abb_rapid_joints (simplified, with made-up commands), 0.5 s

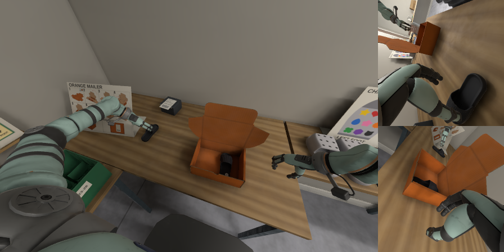R joints 119 70 -146 117 0 9 87, 420 -218 963, 0 0 -100, 47 88 0, 36, tips 13 15 104, 18 63 105, 3 64 105. L joints 38 72 -43 62 150 -80 -98, 499 456 900, 38 -3 -93, 7 100 0, 69, tips 13 2 105, 18 -80 106, 3 -80 105. Torso joints 295. Base. Camera 112 29 1425, 65 25 -72, 33 -94 -3
T_ROB_R: MoveAbsJ [119.0,69.5,-146.1,117.5,0.1,8.7,87.5], v10, fine, tool0;
T_ROB_R: g_MoveTo 36.1;
T_ROB_R: Set_thumb [13.0,14.9,104.4];
T_ROB_R: Set_index [17.7,63.5,105.1];
T_ROB_R: Set_middle [3.5,63.7,105.1];
T_ROB_L: MoveAbsJ [38.3,71.6,-42.7,62.2,149.6,-79.8,-98.4], v10, fine, tool0;
T_ROB_L: g_MoveTo 69.2;
T_ROB_L: Set_thumb [12.6,1.5,104.8];
T_ROB_L: Set_index [18.0,-80.4,105.8];
T_ROB_L: Set_middle [3.2,-80.1,105.3];
Set_torso [294.6];
Set_base [0.0,0.0,0.0];

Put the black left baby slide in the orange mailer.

T_ROB_R: MoveAbsJ [119.1,69.4,-146.1,117.4,0.1,8.9,87.5], v10, fine, tool0;
T_ROB_R: g_MoveTo 36.2;
T_ROB_R: Set_thumb [13.1,14.6,104.4];
T_ROB_R: Set_index [17.9,63.9,105.1];
T_ROB_R: Set_middle [3.2,62.9,105.0];
T_ROB_L: MoveAbsJ [39.5,66.0,-40.7,54.4,147.2,-83.5,-100.3], v80, fine, tool0;
T_ROB_L: g_MoveTo 75.6;
T_ROB_L: Set_thumb [12.6,4.5,104.8];
T_ROB_L: Set_index [18.0,-83.4,105.8];
T_ROB_L: Set_middle [3.2,-84.1,105.3];
Set_base [-0.1,-0.1,0.0];
